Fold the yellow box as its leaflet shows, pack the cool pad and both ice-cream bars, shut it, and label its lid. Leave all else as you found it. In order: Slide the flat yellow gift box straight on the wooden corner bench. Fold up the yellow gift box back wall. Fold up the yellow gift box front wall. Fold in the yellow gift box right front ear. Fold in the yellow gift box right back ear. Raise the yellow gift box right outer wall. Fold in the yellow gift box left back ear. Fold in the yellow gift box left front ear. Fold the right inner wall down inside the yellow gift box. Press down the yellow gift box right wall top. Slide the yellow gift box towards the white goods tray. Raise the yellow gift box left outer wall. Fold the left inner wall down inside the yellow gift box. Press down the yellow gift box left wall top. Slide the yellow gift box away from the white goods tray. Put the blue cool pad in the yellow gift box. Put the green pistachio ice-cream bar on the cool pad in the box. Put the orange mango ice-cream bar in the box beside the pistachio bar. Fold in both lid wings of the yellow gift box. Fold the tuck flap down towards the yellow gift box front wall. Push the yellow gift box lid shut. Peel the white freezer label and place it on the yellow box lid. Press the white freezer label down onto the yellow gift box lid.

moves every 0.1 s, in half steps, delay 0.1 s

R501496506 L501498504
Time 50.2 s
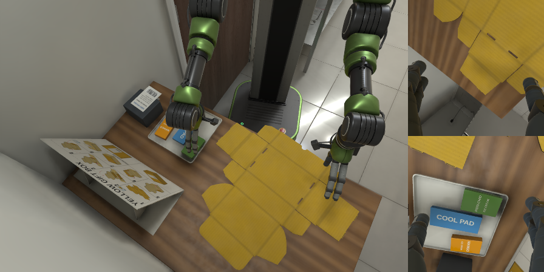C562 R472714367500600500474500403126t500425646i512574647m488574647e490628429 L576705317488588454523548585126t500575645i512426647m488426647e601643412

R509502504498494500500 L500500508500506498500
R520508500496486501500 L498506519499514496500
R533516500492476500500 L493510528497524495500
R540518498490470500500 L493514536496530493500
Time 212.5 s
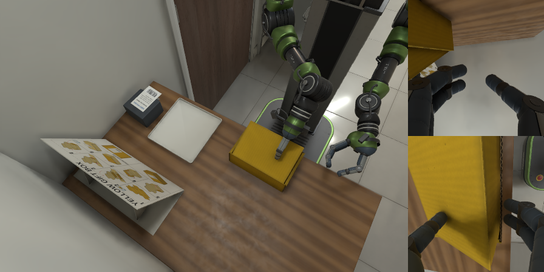C562 R549719351487597482557522579078t500450645i512545647m488545647e550675460 L585712328425530441558485420026t500522645i512479646m488479646e660668443

R502532511t500497501m500503500
R502532511t500499501
R501530509t500501501
R499526506
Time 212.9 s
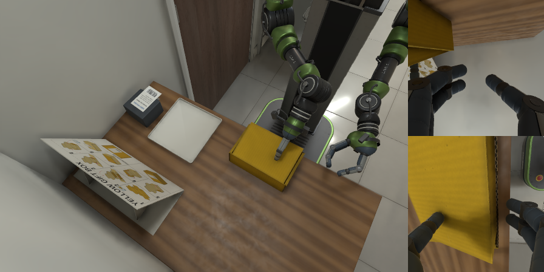C562 R549723353487597482557522579085t500447646i512549647m488549647e550676461 L585712328425530441558485420026t500522645i512479646m488479646e660668443

Rt500502500
R497508502t500503500
R497492502502500499500t500503500
R499470503t500503500
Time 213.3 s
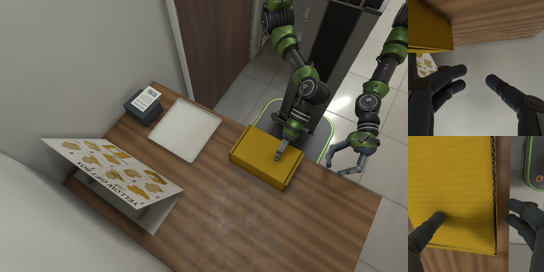C562 R549725353487598482557522579084t500448646i512549647m488549647e550676461 L585712328425530441558485420026t500522645i512479646m488479646e660668443

R499452503t500503500
R501444502t500501500
R499452503
R501468502
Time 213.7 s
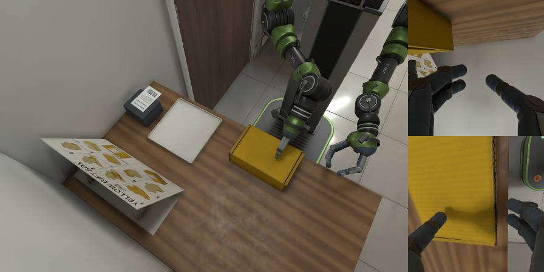C562 R549718353487598483557521579081t500450646i512549647m488549647e550675461 L585712328425530441558485420026t500522645i512479646m488479646e660668443

hold
hold
hold
hold
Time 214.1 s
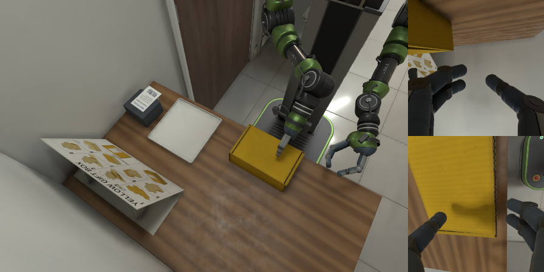C562 R549715353487598483557521579081t500450646i512549647m488549647e550675460 L585712328425530441558485420026t500522645i512479646m488479646e660668443

R499500503
hold
R498500504 L498498501
R498500504
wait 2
R486496512500508493500
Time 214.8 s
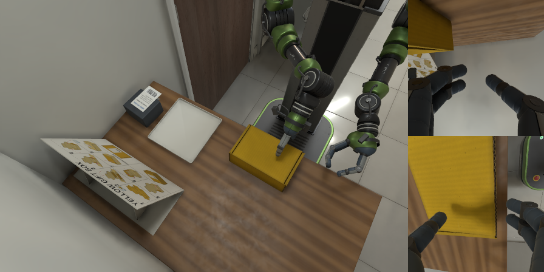C562 R549715353487598483557521579081t500450646i512549647m488549647e550675461 L585712328425530441558485420026t500522645i512479646m488479646e660668443

R469492521500514486500i500499500
R449486532500524478500t500505500i500496500m500496500
R438484537499530474500t500502500i500498500m500498500
R432482542498534472500t500506500i500495500m500495500
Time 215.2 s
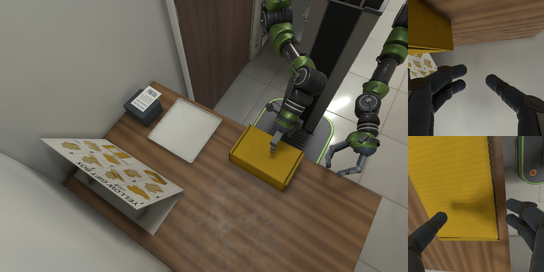C562 R543714357495599484568515572076t500453646i512546646m488547647e549676463 L585712328425530441558485420026t500522645i512479646m488479646e660668443

R430482543497534471500t500500499i500499500m500499500
R429482546495536472500t500505500i500496500m500496500
R428480544494536470500t500499500i500499500m500499500
R429482546494538470500
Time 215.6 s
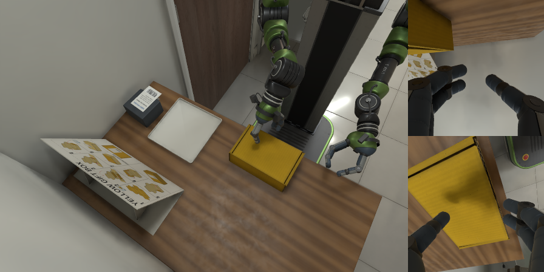C562 R531711364509598481582503557070t500456645i512543647m488544647e548676468 L585712328425530441558485420026t500522645i512479646m488479646e660668443

R428482544494538470500t500501500 L499498503500498500500
R429484546494538473500t500506500i500496500m500496500 L492492503501490502500
R429484546493538471500t500502500i500498500m500498500 L485484503501482504500t500502500i500498500m500498500
R432484546491538472500t500506500i500494500m500494500 L478476503502472506500
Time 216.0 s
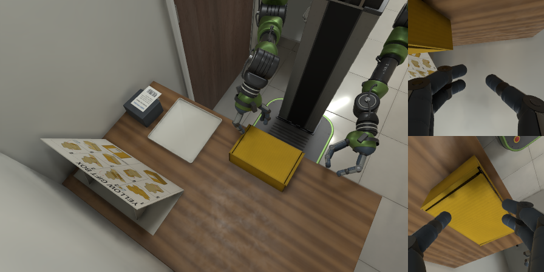C562 R519708371521594474592490538066t500459646i512542647m488542647e548676472 L584711328428529438561486422026t500522645i512479646m488479646e662668441

R432486546491540472500t500501500i500498500m500497500 L475472505506466505500
R434492549489540473500t500505500i500497500m500497500 L470472506512464507500
R438500552489540473500t500499500i500500501m500499500 L468474507516464506500t500502500i500498500m500498500
R441506555489538473500i500501500m500501500 L467480508519468504500
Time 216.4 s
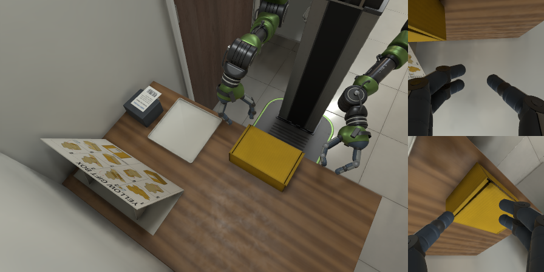C562 R509707378529588463596476517060t500462646i512539647m488539647e549676475 L579707328440530426576492435030t500524645i512477646m488477646e666670432

R444508557490538475500t500501500i500499500m500499500 L466486511521472503500i500498500
R446510559489540476500t500505499i500496499m500497499 L465494512523476501500
R447512558486540476500t500502500i500498500m500498500 L465498512523478501500
R447514558486540476500t500506500i500495500m500495500 L466498511524482503500
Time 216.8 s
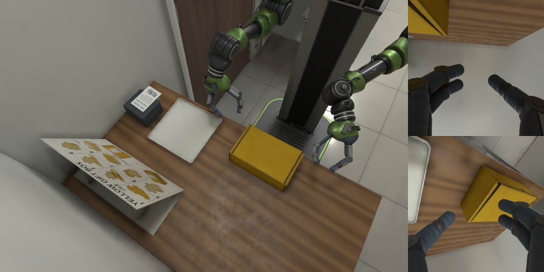C562 R499708387532581451593463498056t500464645i512537646m488537646e552676478 L574705329451538422585500447033t500526645i512475646m488475646e661673423

R446512556486540476500t500501500i500498500m500497500 L468498510526484502500t500503500i500498500m500498500
R448512555486540476500t500504500i500496500m500497500 L467498508527486504500
R447512553485540478500t500499500i500499500m500499500 L467498508528488503500t500502500i500498500
R447514550485540478500 L465498509530490501500
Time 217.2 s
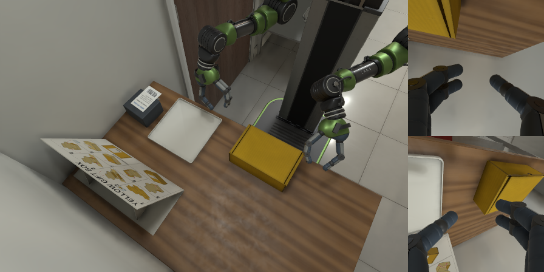C562 R490710396530572437584449482050t500466645i512534647m488534646e556676479 L568706331457549424589509455037t500528645i512474647m488474646e654675418

R445514547485540478500t500501500 L467498508531494503500
R445514547484540480500t500505500i500497500m500497500 L466496506534496504500
R445514547484540480500t500501500i500498500m500498500 L467496505534498504500t500502500i500498500m500497500
R445514547482540481500t500505499i500495499m500496499 L467494505534500504500
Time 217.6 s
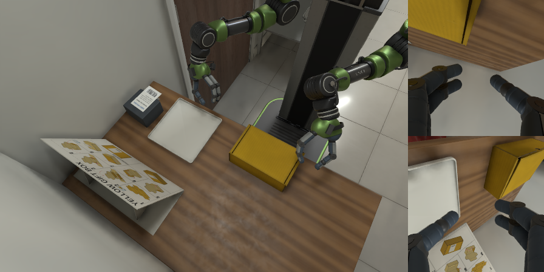C562 R480713403522562425571437469047t500468645i512532647m488532646e557676478 L562706332458562433590518461039t500529645i512473647m488473646e646676415

R447514546482540481500t500501500i500498500m500497500 L470496506534502504500i500498500m500498500
R447514546482540481500t500504500i500497500 L469496504537504504500
R447514546482540481500t500499501i500500501 L472496505537506504500
R447514546482540481500 L471494503538508506500
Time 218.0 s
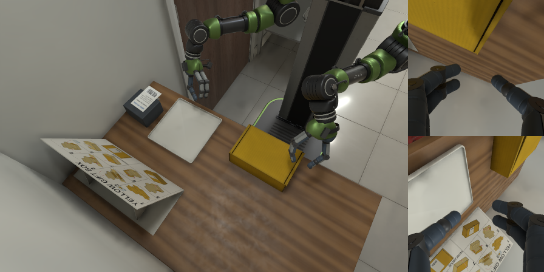C562 R471715410511552415555426462041t500471645i512529647m488530646e557676476 L557706333456573448589528464042t500530645i512471647m488471646e639676411

R445514544480540482500t500501500i500498500m500498500 L471494503538510506500t500503500i500498500m500498500
R448516545480540482500t500505499i500497499 L471494503538512506500
R448516545480540482500t500501500i500498500 L473496504538516506500t500502500i500498500m500498500
R448516545482542484500i500499500 L473494504536518507500
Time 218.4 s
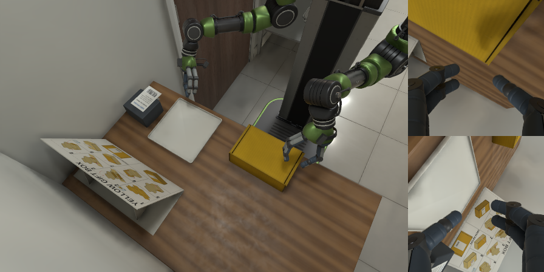C562 R461717417496541409537416460038t500473645i512528646m488528646e556676474 L552705334451581467586538466046t500532645i512469647m488469646e632676406

R448514545480542485500t500501500i500497500m500497500 L473494504537520509500
R450514544480542485500t500505499 L473494504537522509500
R448514545477542484500t500502500i500498500 L473494504537524509500t500502500i500497500m500498500
R447514543477542484500t500506498i500495499m500496499 L473494504536528510500
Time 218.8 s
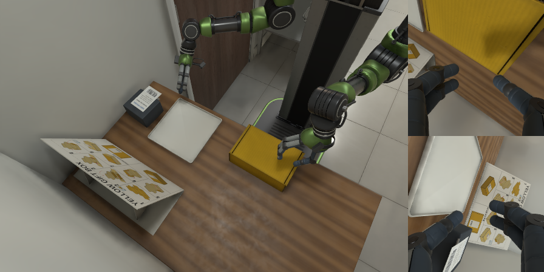C562 R452720424477532408520409464033t500475645i512526647m488525646e554676473 L547705335444583491579550465047t500533645i512468647m488469646e626675400

R450514544478542486500t500501500i500497500m500497500 L475494502535530512500t500504500i500496500m500496500
R450514544478542486500t500504499i500497499 L477494501535532512500
R450514544477542487500t500501501i500498500m500499501 L477492501535532512500
R449514542475542488500t500503500i500497500m500497500 L477492501533534514500
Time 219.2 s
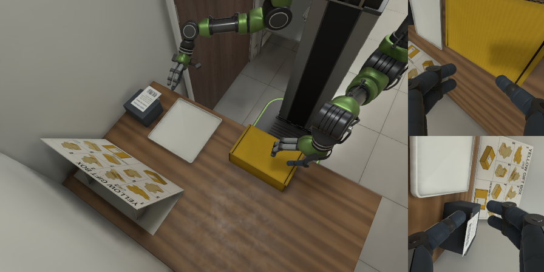C562 R442722431458523412504404473027t500478644i512522646m488523646e552676473 L542704336440578518569562463054t500536645i512465647m488465646e621672392

R450514541475540488500t500512496i500490497m500490497 L478494503532534515500
R455514538479536490500t500503500i500498500m500497500 L482494502529532514500
R464510532482530491500t500496502i500502501m500502501 L485494503524528510500
R476506521488522493500 L491496501514520507500
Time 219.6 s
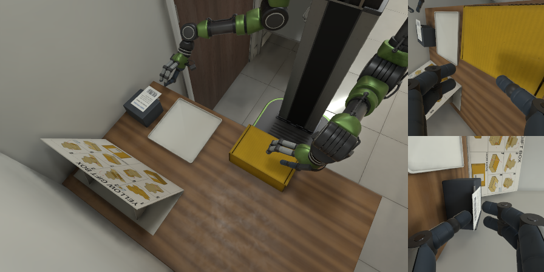C562 R434724438441515420494401486019t500482644i512518646m488518646e549676473 L538703336440568542557573463055t500536645i512465647m488465646e617669384

L497496502
Rm500501500
L503498501501500502500
hold
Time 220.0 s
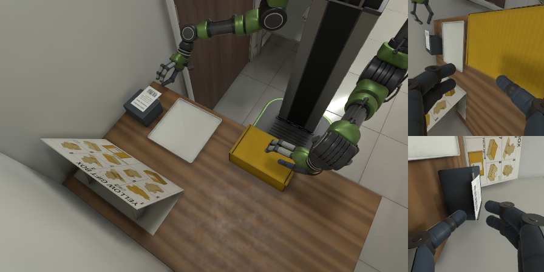C562 R432725439437514423491401489025t500478646i512520646m488521646e549676473 L538702337441566547554575463055t500536645i512465647m488465646e616668383

hold
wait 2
R503498501
R504496499 L504500502
hold
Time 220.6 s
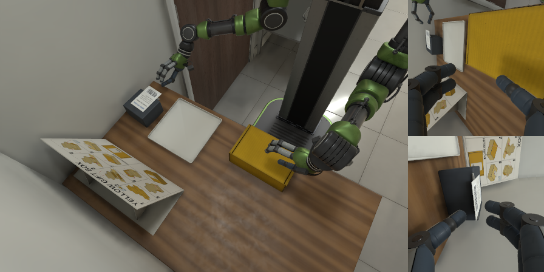C562 R432725439437514423491401489025t500478646i512520646m488521646e549676473 L538703336440565547554576463055t500536645i512465647m488465646e616668382

hold
hold
hold
R493500490
R484502480 L503498501
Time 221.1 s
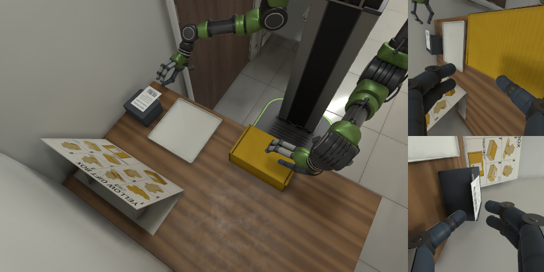C562 R433725439437514423491401489025t500478646i512520646m488521646e549676473 L538703337440565547554576463055t500536645i512465647m488465646e616669383

R473504468
R468506464
R470506463
R472504466t500503500i500497500m500497500
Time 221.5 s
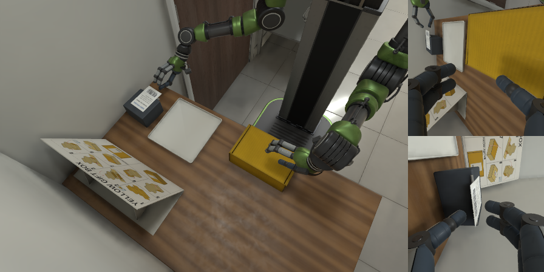C562 R428726433437514423491401489025t500478646i512520646m488521646e544676473 L538703337440565547554576463055t500536645i512465647m488465646e616669383

R481504476t500504499i500498500m500498500
R487500485t500503500i500498500m500497500
R496500493t500504499i500498500
Rt500500501i500499500
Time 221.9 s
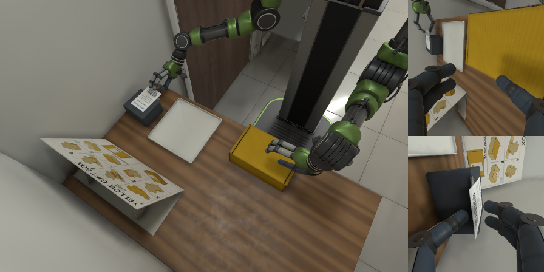C562 R424726429437514423491401489020t500481645i512518646m488519646e541676473 L538703336440565547554576463055t500536645i512465647m488465646e616669383

Rt500499500
Rt500502500i500497500m500496500
Rt500503499i500498500m500498500
Rt500507498i500496499m500496499
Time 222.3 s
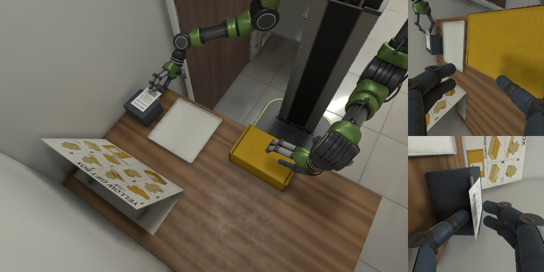C562 R424726429437514423491401489015t500483645i512516646m488516646e540676473 L538703337440565547554576463055t500536645i512465647m488465646e616669383

Rt500501500i500499500m500499500
Rt500504499i500497499m500496499
Rt500499500i500500501m500499500
Rt500504499i500497499m500497499
Rt500498501i500500501m500501501
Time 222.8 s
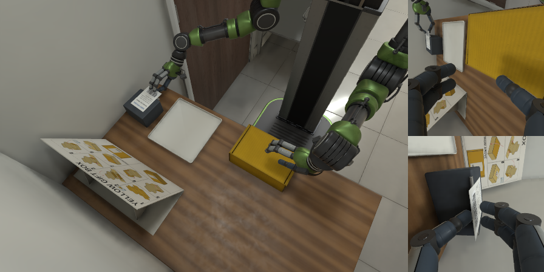C562 R424726429437514423491401489009t500487644i512514646m488513646e540676473 L538703337440565547554576463055t500536645i512465647m488465646e616669383

Rt500501501i500497500m500498501
Rt500502501i500497501m500497501
Ri500495500m500495500
Rt500504500i500495500m500495500
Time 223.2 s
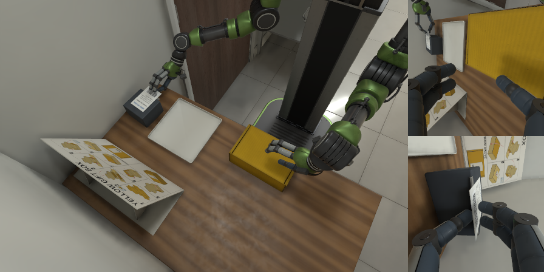C562 R424726429437514423491401489004t500489645i512510647m488510647e540676473 L538703337440565547554576463055t500536645i512465647m488465646e616669383

Rt500504500i500495500m500495500
Rt500504500i500495500m500495500
R503496501t500501499i500499499m500498499
R503492501t500505497i500496497m500496497
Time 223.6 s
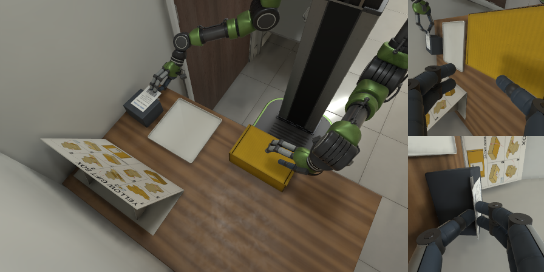C562 R424726429437514423491401489000t500491646i512507647m488507647e541676473 L538703337440565547554576463055t500536645i512465647m488465646e616669383

R504486502t500509495i500493496m500493496
R507476507t500510495
R512466514
R519454521m500493497
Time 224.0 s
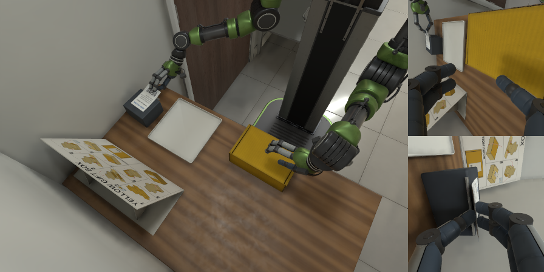C562 R425723430437514423491401489000t500493644i512506646m488506646e542676473 L538703336441565547554576463055t500536645i512465647m488465646e616669383

R521444524t500508497
R524436528
R526436528i500493497
R524440528
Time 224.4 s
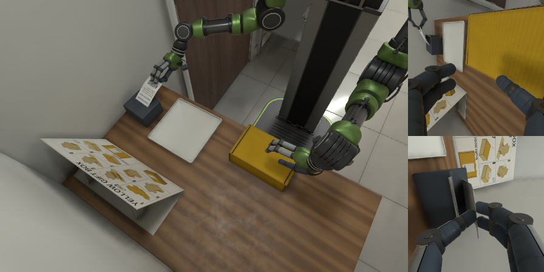C562 R428714434437514423491401489000t500493644i512506646m488506646e547676473 L538703337440565547554576463055t500536645i512465647m488465646e616669383

R520450523
R515466514
hold
hold
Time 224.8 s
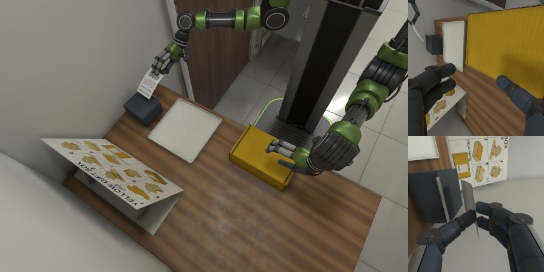C562 R431708437437514423491401489000t500493644i512506646m488506646e550676473 L538703337440565547554576463055t500536645i512465647m488465646e616669383

hold
hold
R524494481502498496500
R548490460505496489500
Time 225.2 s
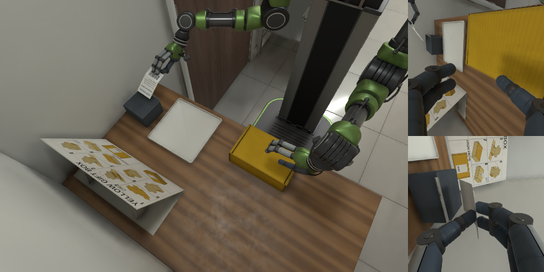C562 R431707436438514423491401489000t500493644i512506646m488506646e551676473 L538703336440565547554576463055t500536645i512465647m488465646e616669383

R579486434509494482500
R596480420511492478500
R609480411514492478500
R612478409516494482500
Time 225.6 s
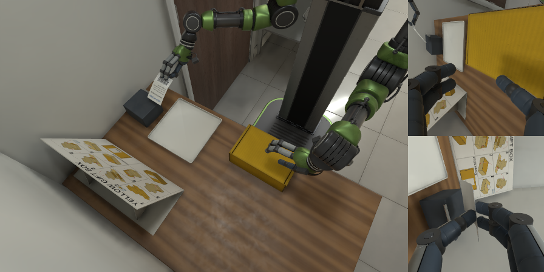C562 R445705424443526422480404482000t500493644i512506646m488506646e560676474 L538703336440565547554576463055t500536645i512465647m488465646e616669383

R613480406517496486500
R611480407517496489500
R611480407515496494500
R611480407513496498500
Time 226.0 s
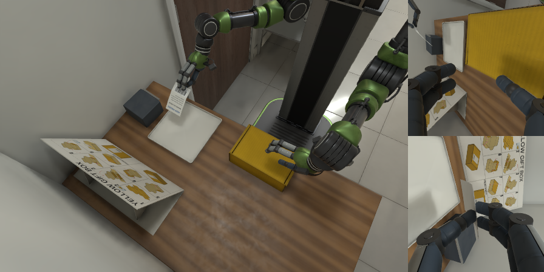C562 R464703408446538425474408472000t500493644i512506646m488506646e567674482 L538703336440565547554576463055t500536645i512465647m488465646e616669383

R614482408511498502500
R616486411509498503500
R620494414506498505500
R624500418503498508500
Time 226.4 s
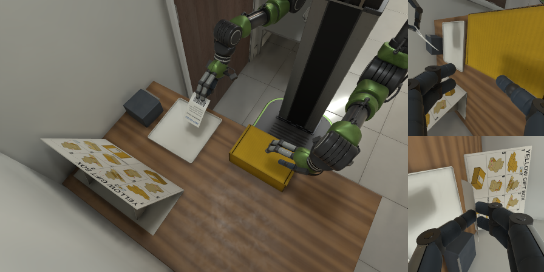C562 R483700393446542427475409466000t500493644i512506646m488506646e565673492 L538703336440565547554576463055t500536645i512465647m488465646e616668383

R625506420500498510500
R626508422496498512500
R626508422492498513500
R629508422487498513500
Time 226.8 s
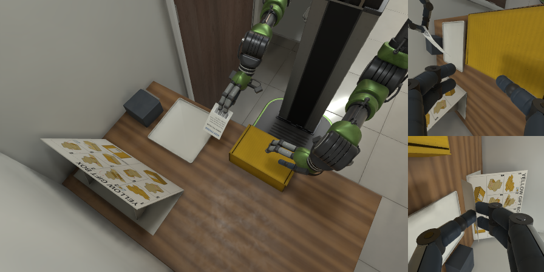C562 R503702380443538427481407467000t500493644i512506646m488506646e555673498 L538703336440565547554576463055t500536645i512465647m488465646e616668383

R627510423483496511500
R627510423481496511500
R624512426477494509500
R616514433476494507500
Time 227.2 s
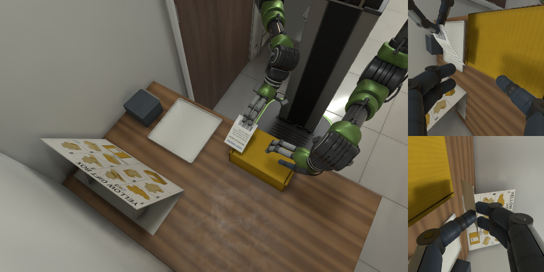C562 R523703367442526423488404476000t500493644i512506646m488506646e546674492 L538703336440565547554576463055t500536645i512465647m488465646e616668383

R590526451479494505500
R560538471
R534548489496498498500
R516550502504498495500 L498500504
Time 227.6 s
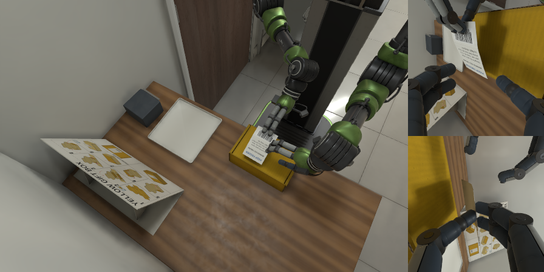C562 R536709360443518420491402485000t500493644i512506646m488506646e545675486 L538703336440565547554576463055t500536645i512465647m488465646e616669383

R507544507512500489500 L483506514
R506534508522500485500 L465512526500498500500
R506526508528500481500 L440522540
R504520507530500480500 L426528551500496500500
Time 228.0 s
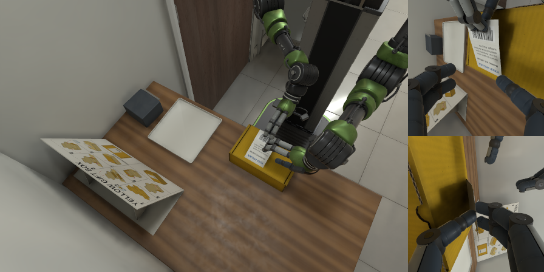C562 R537716361445530422484404475000t500493644i512506646m488506646e545676484 L533705340440565546554576463055t500536645i512465647m488465646e614668383

R503516505527498479500 L426528551500496500500
R503512505522498483500 L437524545500496500500
R502506503515498487500 L460514530
R502502503508500494500
